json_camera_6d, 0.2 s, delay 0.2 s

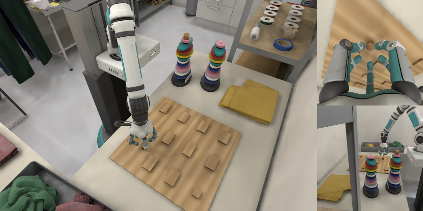R -71 156 865, 1 65 76, 82 -44 37, 48, tips 0 -33 147, 31 -10 147, 18 26 147, -19 26 146, -30 -10 146. Base. Camera 842, 0 -65 -76
{"arm": {"position": [-0.071, 0.156, 0.865], "rotation": [-0.576, -0.617, 0.536, 0.817, -0.439, 0.373], "gripper": 0.048, "thumb": [0.000, -0.033, 0.147], "index": [0.031, -0.010, 0.147], "middle": [0.018, 0.026, 0.147], "ring": [-0.019, 0.026, 0.146], "little": [-0.030, -0.010, 0.146]}, "base": [0.000, 0.000, 0.000]}

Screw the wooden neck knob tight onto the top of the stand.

{"arm": {"position": [-0.072, 0.161, 0.872], "rotation": [-0.575, -0.617, 0.538, 0.818, -0.438, 0.372], "gripper": 0.048, "thumb": [0.000, -0.032, 0.147], "index": [0.031, -0.010, 0.147], "middle": [0.018, 0.026, 0.147], "ring": [-0.019, 0.026, 0.147], "little": [-0.030, -0.009, 0.147]}, "base": [0.000, 0.000, 0.000]}
